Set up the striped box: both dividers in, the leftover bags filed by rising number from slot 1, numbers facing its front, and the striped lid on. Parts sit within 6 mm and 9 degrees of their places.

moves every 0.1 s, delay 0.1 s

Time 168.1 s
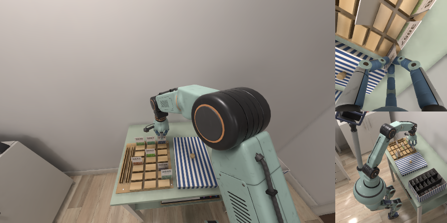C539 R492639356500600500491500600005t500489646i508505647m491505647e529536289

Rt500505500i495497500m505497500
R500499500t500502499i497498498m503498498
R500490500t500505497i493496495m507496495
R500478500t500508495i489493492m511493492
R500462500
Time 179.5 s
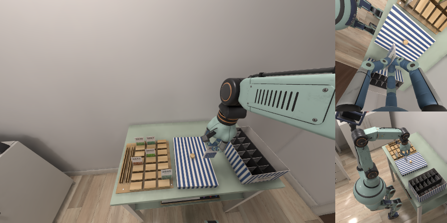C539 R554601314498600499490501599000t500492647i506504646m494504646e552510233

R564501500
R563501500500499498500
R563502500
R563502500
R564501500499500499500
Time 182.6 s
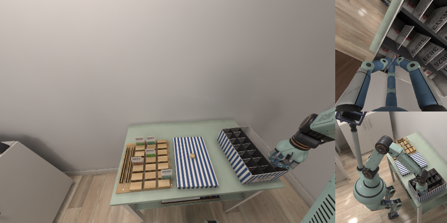C539 R632636314502600499486501599000t500492647i506504646m494504646e577523269

R500503500
R500502500
hold
hold
hold
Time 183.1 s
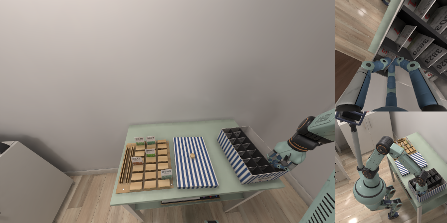C539 R632637314502600500486501599000t500492647i506504646m494504646e578523269

R500499499t500504498i495497497m506496497
R500498500t500499500i499500500m501500500
R500496500t500498500i502501500m498501500
R500493500t500496500i504502500m496502500
R500486500t500490499i509505499m490505499
R498478500t500490500i509504500
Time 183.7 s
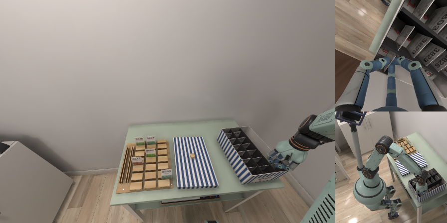C539 R632633314502600500486501599010t500486647i510507646m490507647e576522268

R490468500t500494500
R478462501m496502500
R459471503
R443485504
R436495504
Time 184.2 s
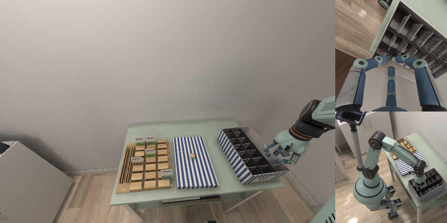C539 R616619315503600500486501599024t500480647i517510647m483510646e563515258

R434498504500501501500
R435500503
R435501503
R434501504500501502500
R433500504
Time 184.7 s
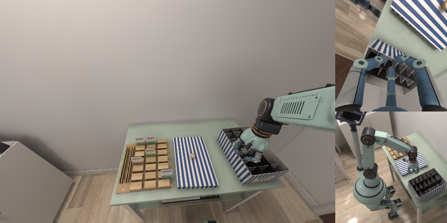C539 R584618316503600500487501599024t500480647i517510647m483511646e554512249

R434500504
R434501504
R435501504500501502500
R434501504
R433500504
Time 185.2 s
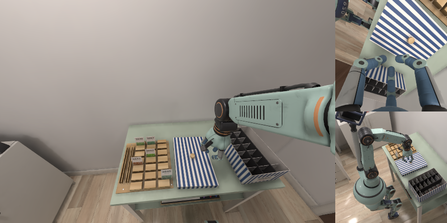C539 R549618318502600500489501599024t500480647i517510647m483511646e553511244

R434501504500501502500
R434501504
R433501504
R434501504
R433501504500501502500
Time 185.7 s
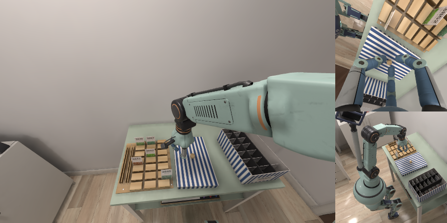C539 R513618320502600500490500599024t500480647i517510647m483511646e550513252

R433501504
R433501504
R433503503
R434506504
R440518504
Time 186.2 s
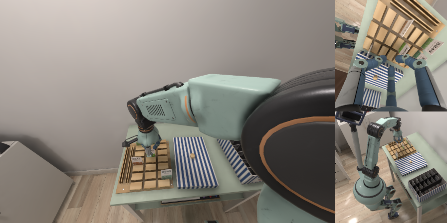C539 R478619321501600500491500600024t500480647i517510647m483511646e535519265

R449530503500501501500
R469537502
R487537501
R497527500
R499515500
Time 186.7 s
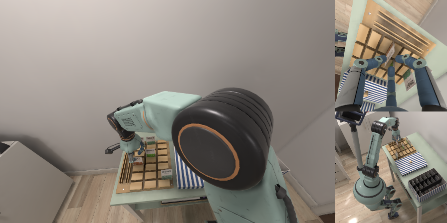C539 R460634322501600500492501600024t500480647i517510647m483511646e519530274

R500508500
R500505500
hold
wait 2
R501500500t500505500i496498500m503498500
hold
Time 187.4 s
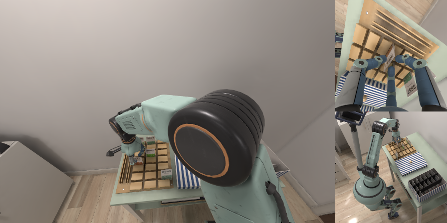C539 R460637322500600500492500600024t500480647i517510647m483510646e518531275

R500500499t500505500i496498500m503498500
Rt500505500i495497500m503498500
R500500499t500505500m503498500
Rt500505500i495497500m503498500
Rt500505500i495497500m504498500
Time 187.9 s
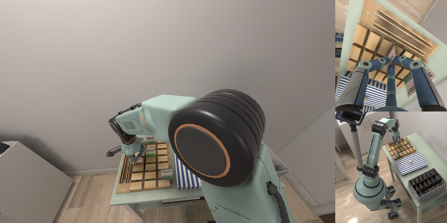C539 R460637322500600500492500600011t500488647i511506647m487508646e518531275

Rt500505500i495497500m504498501
Rt500500499i499499499m504498500
R500499500t500500499m504497500
R500491500m505496499
R500479500m505496500
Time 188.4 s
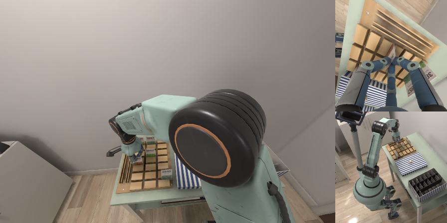C539 R460637322500600500492500600003t500490647i508505647m492505647e519530275

R500463500t500504498i495497497m503497497
R501451500t500508496i491494495m506496495
R503444500t500510494i488493493m509494492
R508443500t500509495
R527454501
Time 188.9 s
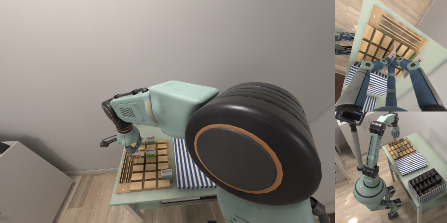C539 R461613322500600500492500600000t500491646i506504646m494504646e526524268

R547469501500500500500t500508496
R559482501
R562493500
R563499501499499499500
R563501501
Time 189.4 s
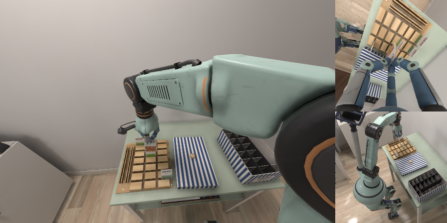C539 R488601322499600500491500600000t500491646i506504645m494504646e544515257

R564501501
R564500501
R563500501
R563501501500499499500
R563501501
